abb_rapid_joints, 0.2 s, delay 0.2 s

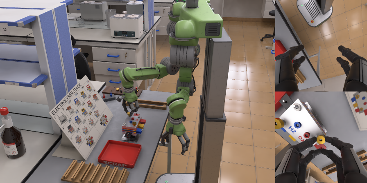R joints -37 -33 85 49 48 -133 131, 365 13 121, -5 -5 -100, 71 -71 0, 19, tips 18 -18 147, 18 17 146, -18 6 143, -18 -6 143. L joints 78 -62 50 121 55 -142 -57, 113 348 131, 0 0 -100, -83 56 0, 93, tips 18 54 147, 18 -54 147, -18 -55 146, -18 55 147. Torso joints 829. Base. Camera 180 1517 1076, 8 -88 -48, -100 -8 -4
T_ROB_R: MoveAbsJ [-37.1,-32.7,84.9,48.8,48.0,-132.7,130.8], vmax, fine, tool0;
T_ROB_R: g_MoveTo 18.7;
T_ROB_R: Set_thumb [18.5,-17.6,146.7];
T_ROB_R: Set_index [18.4,17.0,146.4];
T_ROB_R: Set_middle [-18.4,5.5,142.8];
T_ROB_R: Set_ring [-18.4,-6.0,142.8];
T_ROB_L: MoveAbsJ [77.7,-61.7,50.2,121.2,55.1,-141.5,-56.5], vmax, fine, tool0;
T_ROB_L: g_MoveTo 92.6;
T_ROB_L: Set_thumb [18.4,54.2,146.6];
T_ROB_L: Set_index [18.4,-54.4,146.7];
T_ROB_L: Set_middle [-18.4,-54.6,146.5];
T_ROB_L: Set_ring [-18.4,54.8,146.5];
Set_torso [829.1];
Set_base [0.0,0.0,0.0];

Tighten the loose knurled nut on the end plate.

T_ROB_R: MoveAbsJ [-37.0,-33.0,85.3,48.1,49.4,-131.1,165.5], vmax, fine, tool0;
T_ROB_R: g_MoveTo 3.4;
T_ROB_R: Set_thumb [18.6,-3.3,141.2];
T_ROB_R: Set_index [19.4,-4.0,138.0];
T_ROB_R: Set_middle [-18.4,-2.4,139.3];
T_ROB_R: Set_ring [-18.4,1.9,139.3];
T_ROB_L: MoveAbsJ [77.9,-61.4,49.6,121.3,54.8,-141.1,-57.1], vmax, fine, tool0;
T_ROB_L: g_MoveTo 92.9;
T_ROB_L: Set_thumb [18.4,54.1,146.6];
T_ROB_L: Set_index [18.4,-54.9,146.6];
T_ROB_L: Set_middle [-18.4,-55.1,146.4];
T_ROB_L: Set_ring [-18.4,55.5,146.4];
Set_torso [831.3];
